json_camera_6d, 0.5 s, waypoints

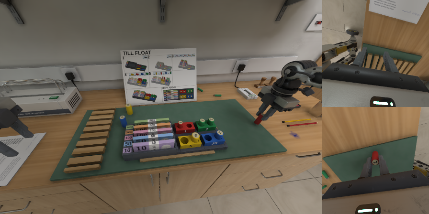R 452 38 516, 0 76 65, 12 64 -76, 20. L -399 101 326, 0 76 65, -12 -64 76, 48. Base. Camera 434, 0 -76 -65
{"right": {"position": [0.452, 0.038, 0.516], "rotation": [0.993, -0.078, 0.090, 0.119, 0.644, -0.756], "gripper": 0.020}, "left": {"position": [-0.399, 0.101, 0.326], "rotation": [-0.992, 0.082, -0.093, -0.124, -0.643, 0.755], "gripper": 0.048}, "base": [0.000, 0.000, 0.000]}

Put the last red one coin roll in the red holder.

{"right": {"position": [0.364, 0.011, 0.477], "rotation": [0.993, -0.078, 0.088, 0.118, 0.644, -0.756], "gripper": 0.000}, "left": {"position": [-0.399, 0.102, 0.326], "rotation": [-0.992, 0.083, -0.093, -0.125, -0.643, 0.755], "gripper": 0.048}, "base": [0.000, 0.000, 0.000]}
